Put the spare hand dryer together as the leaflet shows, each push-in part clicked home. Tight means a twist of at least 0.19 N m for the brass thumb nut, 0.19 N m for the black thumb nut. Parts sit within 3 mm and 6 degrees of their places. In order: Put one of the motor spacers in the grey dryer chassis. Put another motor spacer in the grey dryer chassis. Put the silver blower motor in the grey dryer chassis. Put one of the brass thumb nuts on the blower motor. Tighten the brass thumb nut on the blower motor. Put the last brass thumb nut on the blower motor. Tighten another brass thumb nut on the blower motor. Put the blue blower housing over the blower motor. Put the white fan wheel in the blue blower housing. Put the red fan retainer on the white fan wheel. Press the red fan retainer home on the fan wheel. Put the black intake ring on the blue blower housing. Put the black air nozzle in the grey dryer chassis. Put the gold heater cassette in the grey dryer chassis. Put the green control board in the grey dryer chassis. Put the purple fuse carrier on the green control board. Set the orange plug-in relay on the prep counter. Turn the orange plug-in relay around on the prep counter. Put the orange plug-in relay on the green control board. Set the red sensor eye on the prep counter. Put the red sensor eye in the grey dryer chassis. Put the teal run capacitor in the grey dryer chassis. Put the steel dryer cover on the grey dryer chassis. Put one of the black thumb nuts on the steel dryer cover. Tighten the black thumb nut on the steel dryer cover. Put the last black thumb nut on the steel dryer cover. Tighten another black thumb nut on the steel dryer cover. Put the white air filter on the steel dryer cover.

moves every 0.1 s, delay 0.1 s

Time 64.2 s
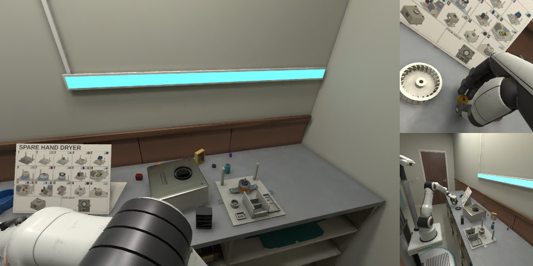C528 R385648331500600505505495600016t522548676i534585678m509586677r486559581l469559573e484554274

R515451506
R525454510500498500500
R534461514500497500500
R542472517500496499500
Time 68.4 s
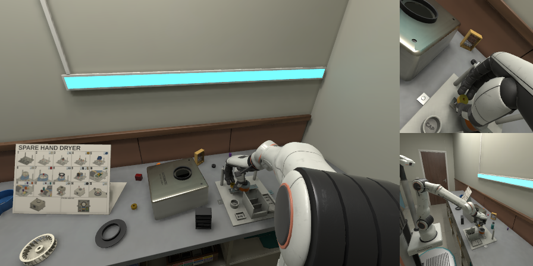C528 R540645395498600505460495591016t522548676i534585678m509586677r485560579l469559572e533540274

hold
R499504499
R498508499
R498509499501499500500
R500507500
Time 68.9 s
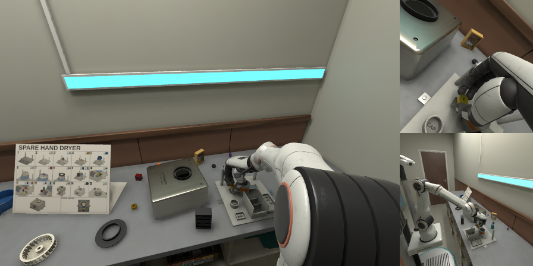C528 R539647395498600505460495591016t522548676i534585678m509586677r485560579l469559572e534540275

R500507500
R500508499
hold
hold
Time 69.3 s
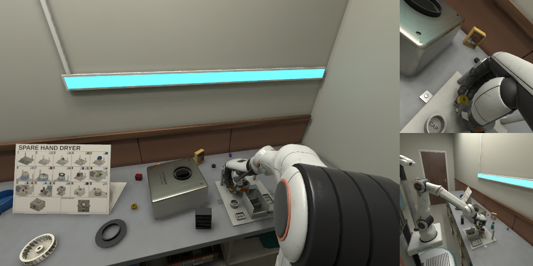C528 R539650396498600505459494591016t522547676i534584678m509585677r485560579l469559572e534540276

hold
R500502500499506500500
R499502500499512500500
R499502499500516499500
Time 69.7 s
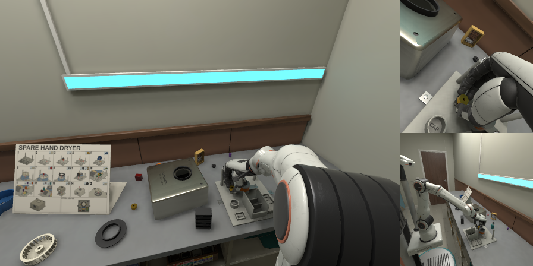C528 R539650396498600505465495593016t522547676i534584678m509585677r485560579l469559572e534540276

R499502499500517499500
R499502499500515499500
R499501499500514500500
R499501499500513500500
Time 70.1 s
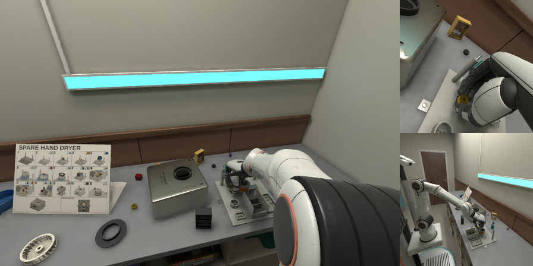C528 R539650396500600505488495599016t521547676i534584678m509585677r485560579l469559572e532540271

R499501499500511499500
R498501499500510499500
R498501499500510500500
R499501499500510500500
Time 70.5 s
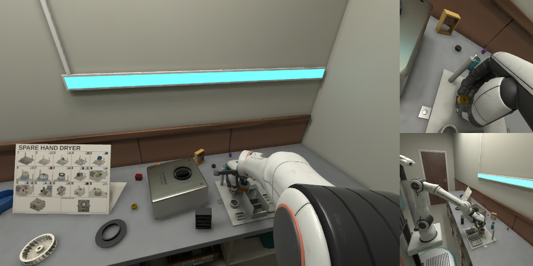C528 R539650395500600505507495600016t521547676i534584678m509585677r485560579l469559572e531539268

R499501499500510500500
R498501499500510500500
R498501499500510499500t504513497r500501500
R498501499500510499500
